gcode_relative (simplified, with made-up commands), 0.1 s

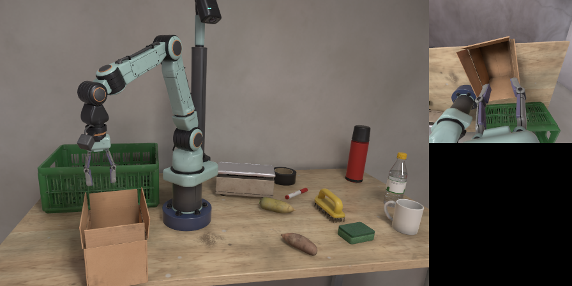R 18 -337 260, -4 6 -100, -54 -84 -3, 40. Camera 630 -739 543, -56 79 -27, 81 59 3

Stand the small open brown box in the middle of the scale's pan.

G91 G1 X-8.3 Y-5.9 Z-9.5 A-0.4 B0.2 C-0.8 S40.4
